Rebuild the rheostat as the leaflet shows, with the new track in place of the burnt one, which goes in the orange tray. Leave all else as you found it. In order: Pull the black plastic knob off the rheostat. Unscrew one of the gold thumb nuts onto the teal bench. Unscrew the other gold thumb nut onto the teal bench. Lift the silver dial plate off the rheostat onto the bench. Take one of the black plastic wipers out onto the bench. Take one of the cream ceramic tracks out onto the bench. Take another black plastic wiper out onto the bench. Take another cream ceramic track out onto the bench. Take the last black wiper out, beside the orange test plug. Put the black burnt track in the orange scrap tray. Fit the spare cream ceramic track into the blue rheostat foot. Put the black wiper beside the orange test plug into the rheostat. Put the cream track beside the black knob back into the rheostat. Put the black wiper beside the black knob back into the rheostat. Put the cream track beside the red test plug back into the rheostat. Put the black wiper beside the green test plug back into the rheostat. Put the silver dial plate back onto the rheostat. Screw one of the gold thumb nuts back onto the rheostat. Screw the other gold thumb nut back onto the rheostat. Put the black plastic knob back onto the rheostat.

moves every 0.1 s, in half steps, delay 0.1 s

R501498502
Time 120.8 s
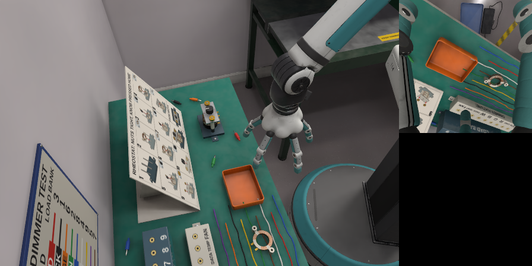C552 R542674369500600500483500401158t500410647i585472647m553573647r447573647l415472647e612541390

R498498507500506500500t500504500i496501500m498497500r502497500l504501500
R493498516500518500500t500507500i493502500m496494500r504494500l507502500
R486498530500526500500t500510500i491503500m494492500r506492500l509503500
R478498539500526500500t500510500i491503500m494492500r506492500l509503500
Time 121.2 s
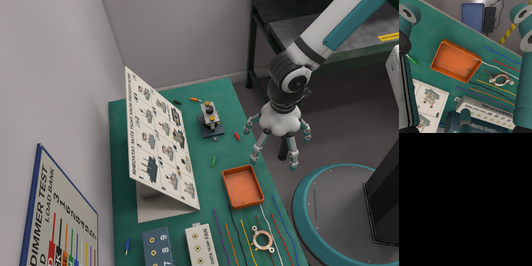C552 R540674371500600500474500403153t500416647i580474647m550568647r450568647l420474647e612541390

R470498548500526500500t500509500i490503500m494492500r506492500l510503500
R466498553500526500500t500506500i490504500m494491500r506491500l510504500
R464498557498526501500t500505500i490504500m494491500r506491500l510504500
R464498557500526503500t500505500i490504500m494491500r506491500l510504500
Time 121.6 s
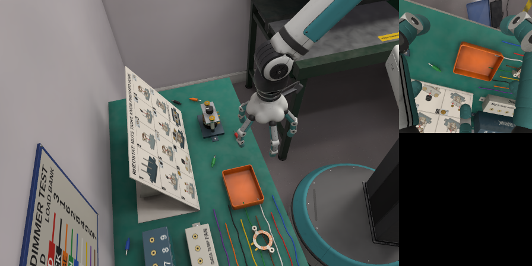C552 R533674382501600500456500410128t500426647i568478647m542558647r458558647l432478647e608543394

R464498557501526502500t500506500i490503500m493491500r507491500l510503500
R463498559502524499500t500507500i489503500m493491500r507491500l511503500
R463498559500524500500t500508500i489503500m493491500r507491500l511503500
R464498557501526502500t500509500i489503500m493491500r507491500l511503500
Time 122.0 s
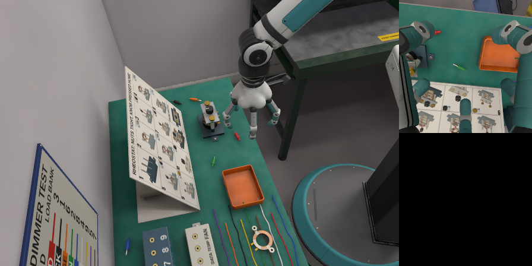C552 R524674396501600499437500422103t500435647i554482647m533546647r467546647l446482647e602546400

R466498559501526502500t500509500i495502500m497496500r503496500l505502500
R464498557500526500500t500509500i495502500m497496500r503496500l505502500
R463498559500526500500t500509500
R463500559501526502500t500505500
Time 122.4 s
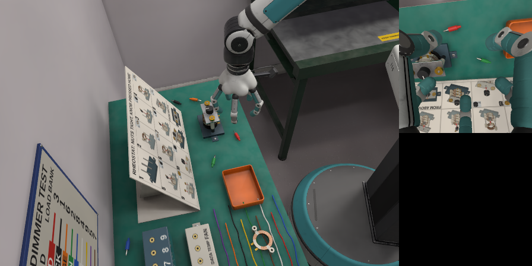C552 R515674409501600500423500436086t500447647i547485647m529540647r471540647l453485647e597550405

R464506557501526502500t500505500
R466510556500526500500t500505499i492502498m495493498r505493498l508502498
R469520551500524500500t500513497i482506495m489484495r511484495l518506495
R473530543501524502500t500501500i501500500m500501500r500501500l499500500
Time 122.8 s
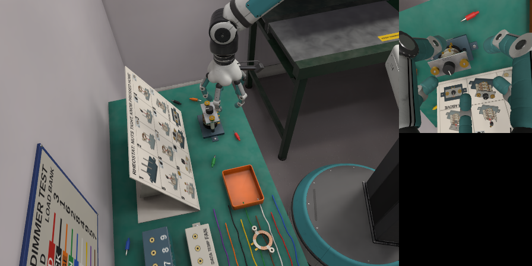C552 R507677421501600500412501453069t500455646i540487645m524534645r476534645l460487645e590556410

R481536534501526502500m504505501r496505501
R489536522500526503500
R496532511500526503500
R499524506500526500500
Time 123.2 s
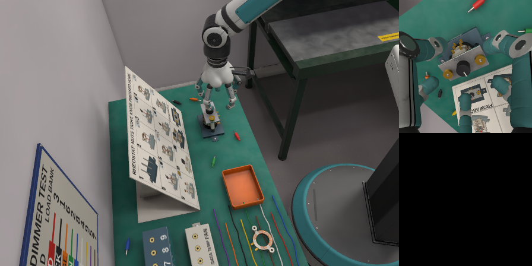C552 R504684426500600500405500469078t500453647i545486647m527538646r473538646l455486647e586561412

R501516502500518500500
hold
R503500500500502500500
hold
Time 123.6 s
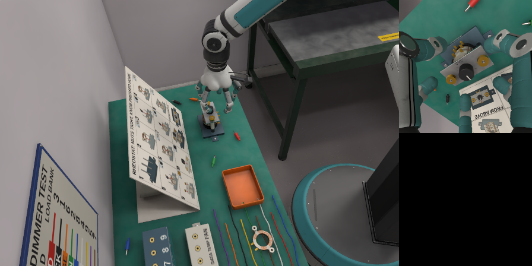C552 R504687426500600500402500479079t500452647i546485647m528538646r472538646l454485647e585563413

Rt500501500i499500500l501500500
R498502504t500504500i496501500m498497500r502497500l504501500
R492510506t500508500i493502500m496495500r504495500l507502500
R486516509t500510500i490503500m494492500r506492500l510503500
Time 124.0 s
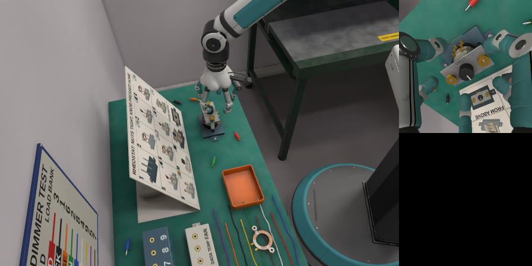C552 R503688426500600500402500479076t500455647i544486647m527537646r473537646l456486647e584564413

R484516508t500511500i489503500m493491500r507491500l511503500
R485516507t500511500i489504500m493491500r507491500l511504500
R485516507t500511500i489504500m493491500r507491500l511504500
R484516508t500506500i495502500m496495500r504495500l505502500
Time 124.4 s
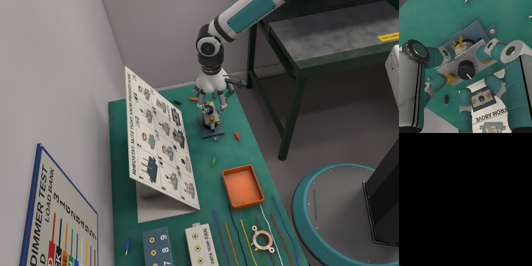C552 R499692428500600500402500479050t500468647i532490647m520527646r480527646l468490647e581569414

R484514508t500504500i495502500m497496500r503496500l505502500
R489514506t500502499i497501499m499499499r501499499l503501499
R497514503t500510496i487504494m493490495r507490495l513504494
R501514502t500501500i498500500m500499500r500499500l502500500
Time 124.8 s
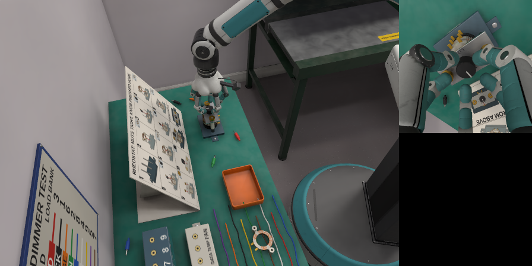C552 R496696429501600500402500479038t500474646i526492646m516522646r484523646l474492646e578573415

R501510502t500503499i495501498m498496499r502496499l505501498
R503506500t500495502i505498503m502503503r498503503l495498503
Rt500497501
hold
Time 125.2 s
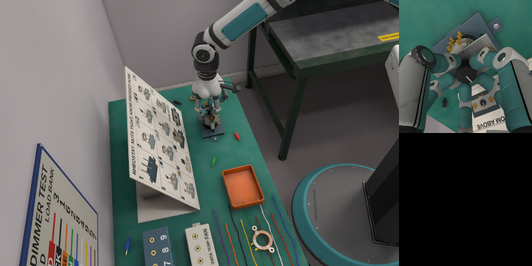C552 R496698429500600500402500479033t500476646i522493645m515520646r485520646l478493645e577575415

hold
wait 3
R504496502
hold
hold
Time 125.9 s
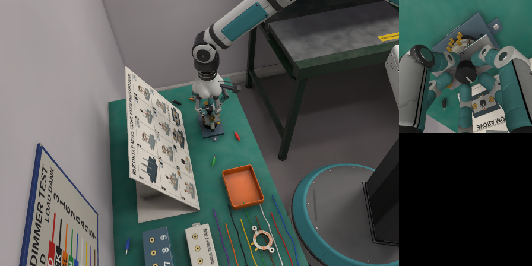C552 R496698429500600500402500479036t500474646i525492647m515521647r485521647l475492647e577575415

Ri499500500m500499500r500499500l501500500
Rt500504500i496501500m498496500r502496500l504501500
Rt500505500i495502500m497496500r503495500l505502500
Rt500505500i495502500m496496500r504496500l505502500
Rt500505500i495502500m496495500r504495500l505502500
Rt500505500i495502500m499499499r501500499l505502500
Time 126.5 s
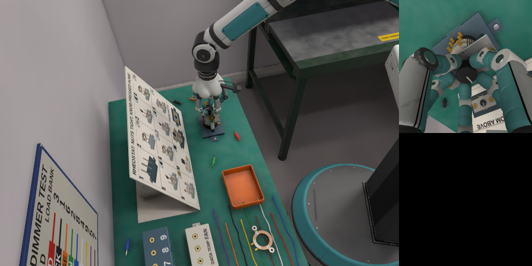C552 R496698429500600500402500479027t500479647i520493647m513518647r487518648l480493647e577575415

Rt500505500i497501500l501500500
Rt500505497i491503495m493491495r507491495l509503495
Rt500514491i479507486m485479486r516478486l522507486
Rt500522484i468510475m478470474r522469474l532510475
Rt500524483i467511473m477470472r523469472l534512473
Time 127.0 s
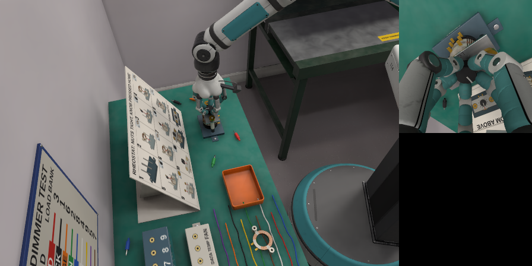C552 R496698429500600500402500479023t500483646i517494646m512516647r488516647l482494646e577575415

Rt500523484i468512474m478471473
R503496503l532513474
R503486503r523470473
R503476503m477471473
R504468502
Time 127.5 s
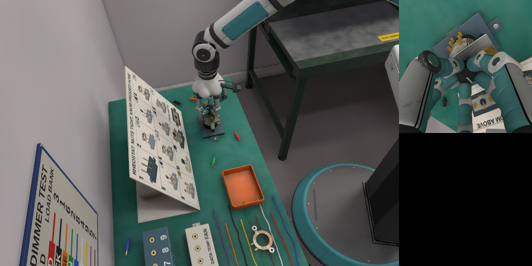C552 R496697429500600500402500479022t500484645i516494646m512516646r488516647l483495646e578574415

R503472500
hold
R500494500
hold
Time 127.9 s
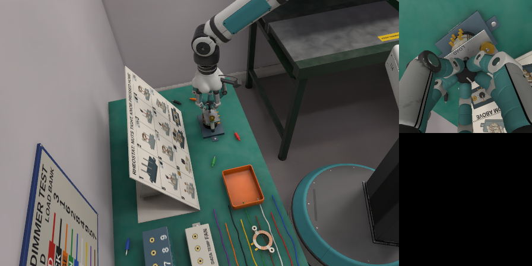C552 R496693429500600500402500479022t500484645i516494646m512516647r488516647l483495646e579572415

hold
R512496524501500502500i469513475
R522496546500500503500
R532498572500502503500
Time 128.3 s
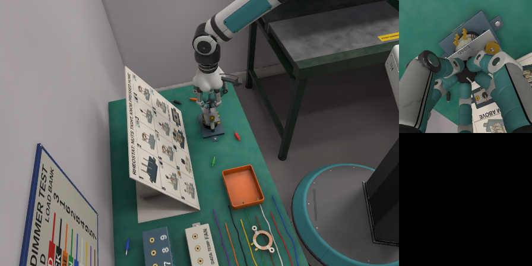C552 R498692434499600500402499479022t500484645i516494646m512516647r488516647l483495646e581570417

R539500589500502503500
R541498598t500521486m476472474r523470472l533512474
R544498598501500502500
R547504599501502502500
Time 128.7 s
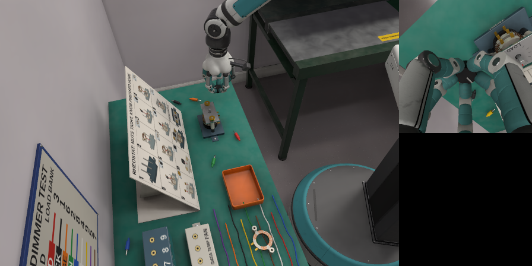C552 R506692451498600500402498480022t500484645i516495646m512516647r488516647l483495646e584568424

R543514597
R537536583500502503500
R530558566
R518570542503500503500i470513476m476471473
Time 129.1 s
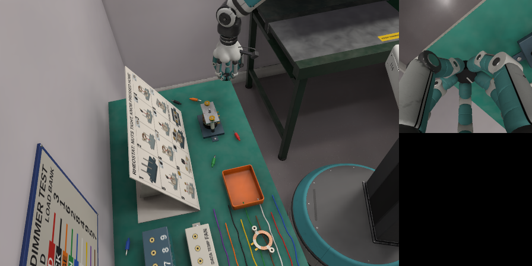C552 R515698471496600499402496482022t500484645i516495646m512516647r488516647l483495646e587569434

R509570521503500503500
R505562503
R504552499
R502538499
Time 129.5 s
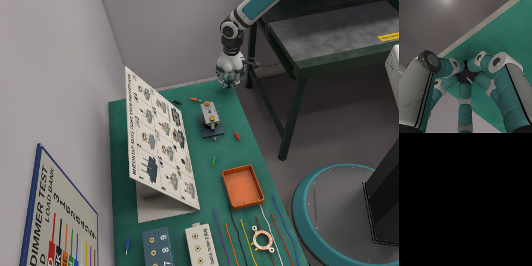C552 R516713475495600500402495482022t500484645i516495646m512516647r487516647l483495646e584578439

R500524500
R502512499
R503502500
Rr524470471l532513474
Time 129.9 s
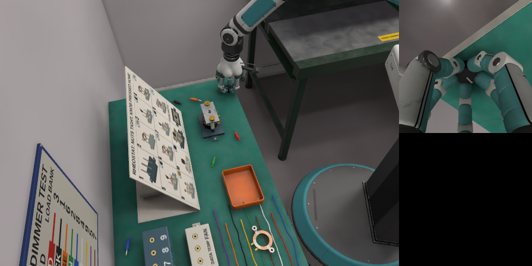C552 R516718475495600501402495482022t500484645i516495646m512516647r487516647l483495646e582583440

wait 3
R502498499
Rt500520487
R502500499
hold
hold
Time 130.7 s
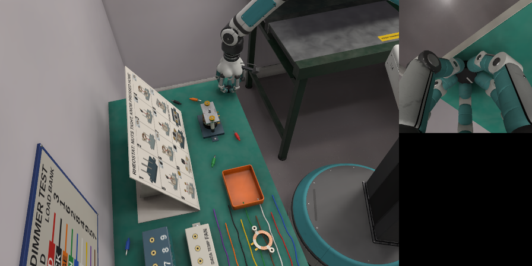C552 R516718475495600501402495482022t500484645i516495646m512516647r488516647l483495646e582583440

Rt500511494i484507490m486484489r514483488l518507489
Rt500499500i499500500m500499500r500499500l501500500
Ri501500500m500501500r500501500l499500500
R502500499
Rt500500499i500500499m500500499r500500499l500500499
Rt500499499i501500499m500500499r500500499l500500499
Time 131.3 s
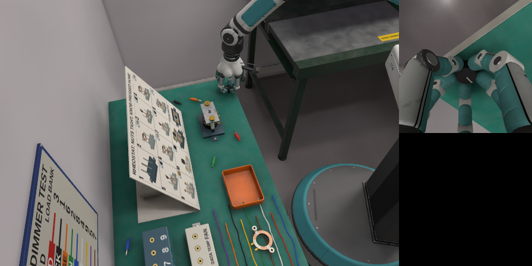C552 R516718475495600501402495482026t500482645i518494646m513518647r486518648l480494647e582583440

Rt500495499i505499499m503504499r498504499l496499499
Rt500493500i507498500r498504499l494498499
Rt500494501l494498500
Rt500497502i503499501m501501500r500501500l497499501
R503486500500502500500
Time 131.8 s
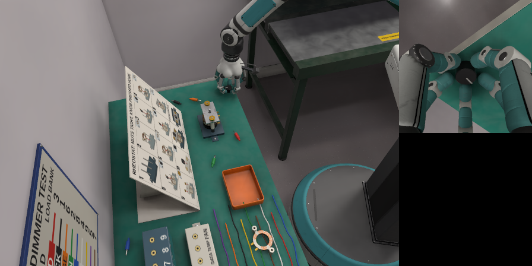C552 R516718475495600501402495482036t500475645i524492646m515521646r484522646l476492645e582583440

R503464500500504500500i500500501
R502438499500512500500r500499500l501500500
R499414496498524501500
R495406478497532500500
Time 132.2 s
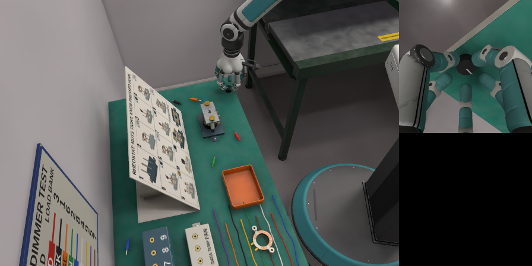C552 R516709474495600501401495489036t500474647i525492647m516522646r485521647l475492646e586574438

R486412455499536498500
R479434430499536498500
R473460413497536497500
R471482405497536497500
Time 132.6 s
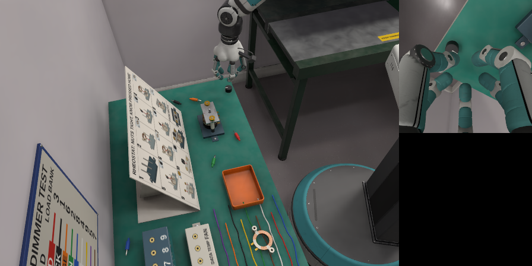C552 R513693465495600501401495512036t500474647i525492647m516522646r484521647l475492646e588566432

R470494400499536498500
R469498399499536498500
R469498399497536500500
R471498405497536500500
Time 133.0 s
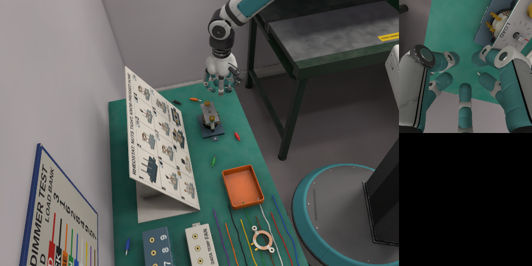C552 R506691444497600501408497539036t500474647i525492647m516522646r484521647l475492646e585565421

R475498412497536497500
R477498428497536497500
R484498446499538498500
R491498466497550500500
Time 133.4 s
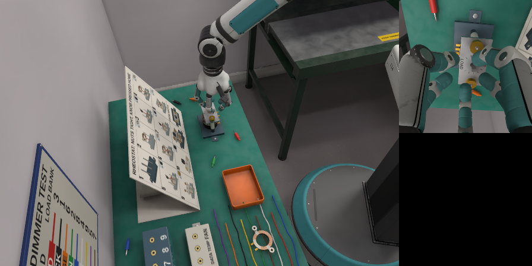C552 R500691424500600501422499563036t500474647i525492647m516522646r484521647l475492646e581568412

R497498487497570500500
R502498499500586500500
R503498503500592500500
R503498503498592501500
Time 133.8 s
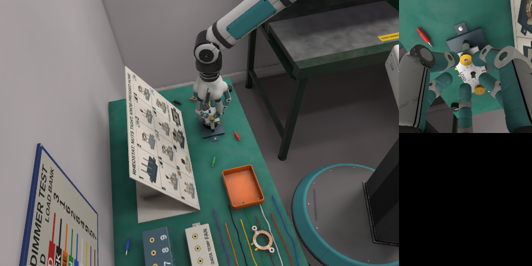C552 R498691420500600500462500593036t500474647i525492647m516522646r484521647l475492646e580569410

R503498503498592501500
R503498500500592500500
R503498500500592500500
R503498500500592500500
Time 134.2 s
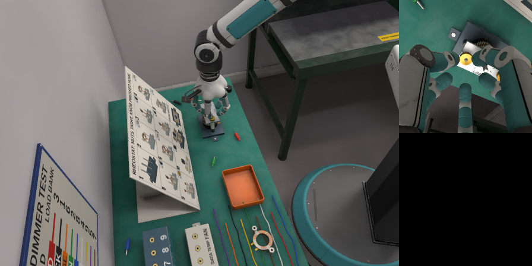C552 R498691420500600500539500592036t500474647i525492647m516522646r484521647l475492646e580569410

R503498503500592500500
R501498502500570500500
R501498502500532500500
hold
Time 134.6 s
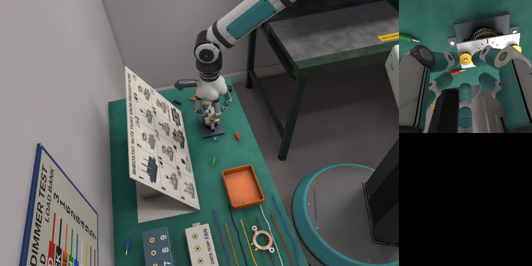C552 R498691420500600500582500558036t500474647i525492647m516522646r484521647l475492646e580569410

hold
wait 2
R504498502
hold
R503496503
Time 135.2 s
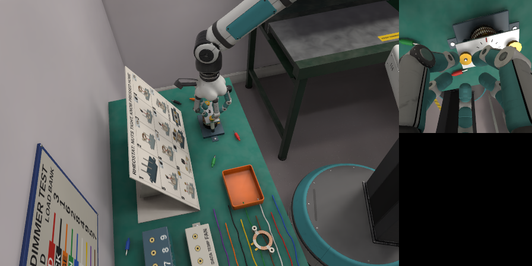C552 R498691420500600500583500555036t500474647i525492647m516522646r484521647l475492646e580569410

hold
hold
hold
R501512502500502500500t500503500i496501500m498498500r502497500l503501500
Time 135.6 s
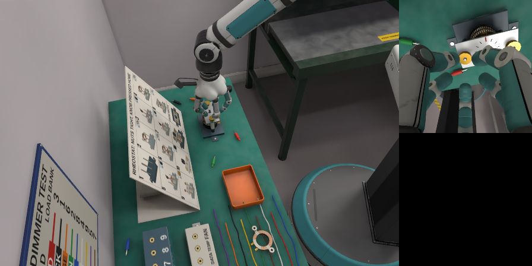C552 R498691420500600500583500556036t500474647i525492647m516522646r484521647l475492646e581569410

R500526500t500504500m498497500r503497500l504501500
R500530500t500501500i499500500m499499500r501499500l501500500
R501526502t500507497i490503495m495492496r506492496l509503496
R503520500t500501500i499500500m500499500r501499500l501501500
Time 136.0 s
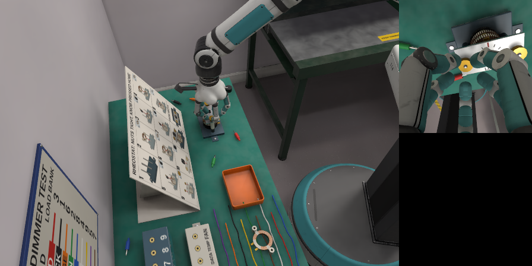C552 R498697420501600500584499555031t500477646i522493647m514520646r486519646l478493646e579571410

R503514500t500503499i495501498m498497498r503496498l504502498
R503508500t500509496i488504494m492490494r508489494l512504494
Rt500498501i503499502m500501502r498502502l498499502
Ri506498503m502503503r497505503l495498503
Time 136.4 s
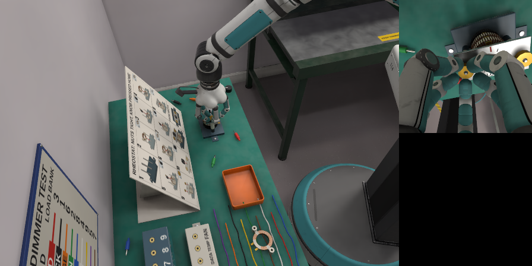C552 R498700420500600500584500555013t500485644i514495643m509512642r492511643l487496642e577573410

Ri509497504r494508504l491497504
Rr497504501l496499501
Ri501500500r499501500
R501500502t500504500i496501500m498498500r503496500l503501500
R501504502t500505500i495502500m498496500l504501500
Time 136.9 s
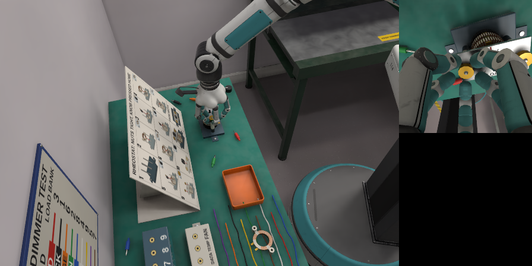C552 R498700420500600500584500555028t500478647i522493647m512517646r487518647l479493646e577574410

R503504503t500505500i495502500m497496500r503496500l504501500
R503500503501498502500t500505500i494502500m497496500r503495500l504501500
R503500500501474502500t500505500i495502500m497496500r503496500l504501500
R503500500500434500500t500500499i499500500m498498500r501499500l505501500
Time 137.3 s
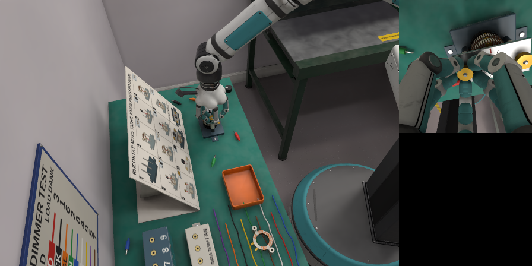C552 R498700420500600501582500557017t500483647i516495647m510514647r490513647l483494647e577574410

R503500500499406498500t500503498i495501498m498497498r503497498l503501499
R503502500500396500500t500507496i489502494m495492494r507492494l507503495
R501500502500396500500t500512494i484503491m492487491r511488491l512505492
R503500500500396500500t500512494i482503490m493486491r512487490l514506491
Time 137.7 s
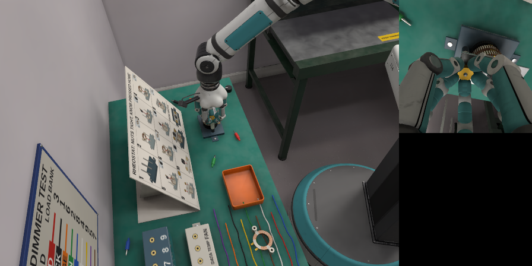C552 R498700420500600501536500593016t500484647i516496647m508513647r490512647l485494647e577574410

R503500500500396500500l513505492
R503498500499396498500
R501498502499396498500m492487491l513504492
R501500502500396500500r512488490
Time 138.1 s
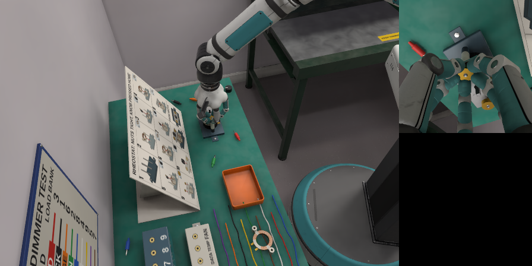C552 R498701420500600500459500591014t500485646i515496647m509513646r490512647l485496646e577574410

R503498500500396500500
R503500500500396500500
R501500502500396500500
R503498500500396500500m492487492r513489491l513503493
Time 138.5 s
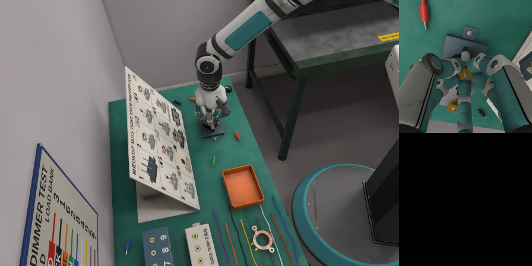C552 R498701420500600500406500535014t500485646i515496647m508512646r490512647l485496646e577574410

R503498500500396500500
R501498502500398500500
R501498502500398500500
R503500500500396500500
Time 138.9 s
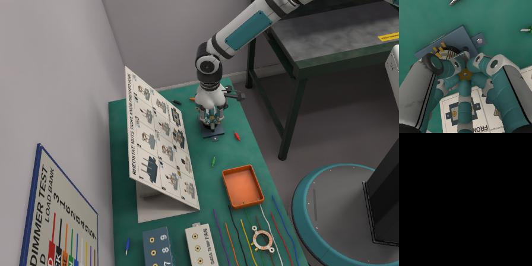C552 R498700420500600500409500459014t500485647i515496647m509512646r490512647l485495646e577574410

R503500500500396500500
R503500500500396500500
R503500500500396500500
R501500502500396500500
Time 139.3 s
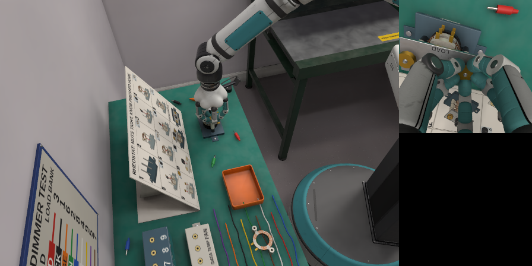C552 R498701420500600500465500406014t500485647i515496647m509512646r490512647l485495646e577574410

R501500502500396500500
R503500500500398500500
R503500500500398500500
R503500500500396500500
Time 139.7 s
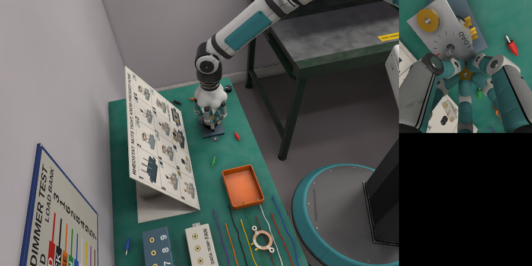C552 R498701420500600500541500409014t500485647i515496647m509512646r491512647l485495646e577574411

R501500502500396500500i483502490r513490491
R501500502498410501500
R503500500498448501500
hold
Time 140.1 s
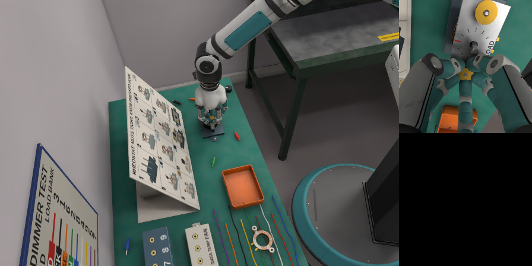C552 R498701420500600500592500461014t500485647i515495647m509512646r491512647l485496646e577574411

Ri483504490r512489491l513501493
hold
R501498502t500507496i489503494m494492494r508492494l509501495
R501494502t500502499i497501499m498498499r502498499l502501499
R501492502500514500500t500499500i500499500m500501500r500501500l499500500
R503492503500554500500i500499500r500501500
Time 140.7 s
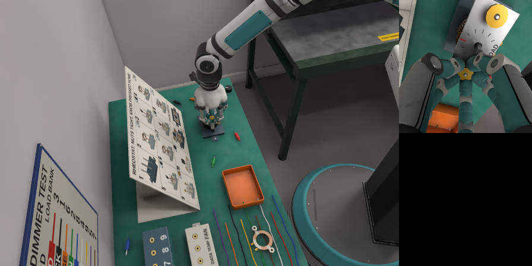C552 R498700420500600500595500468015t500484647i516495647m510512647r491513647l485496646e577574411

R503494503500588500500i500500499m500500499r500501499
R503496500500600500500t500499499i501500499m500500499r499500499l500499499
R503498500500602500500t500497499i504499499m502502499r498502499l497499499
R503498500500604500500t500497500i503499500r497502500l497499500
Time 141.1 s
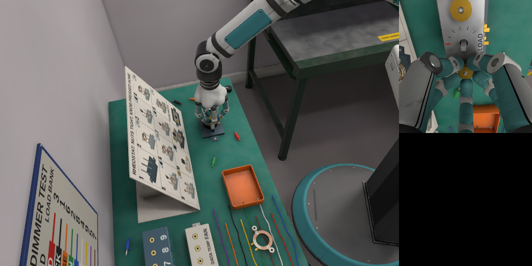C552 R498700420500600500563500423019t500482647i516494647m511513646r491515647l484496646e577573411

R501498502500604500500i503499500m501502500
R501498502500602500500i501500500
R503500503500602500500m500501501l500499501
R504498502500602500500
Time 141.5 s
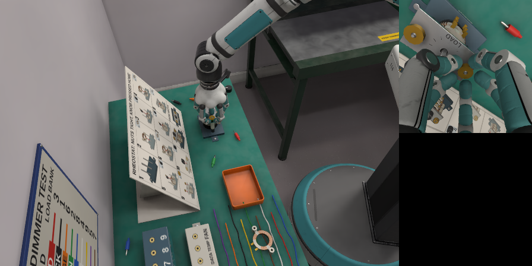C552 R498700420500600500490500400024t500480647i520493646m512515646r488516647l481495646e577573410

R503498500500602500500
R501498502498602501500
R501498502498604501500
R501498502500604500500
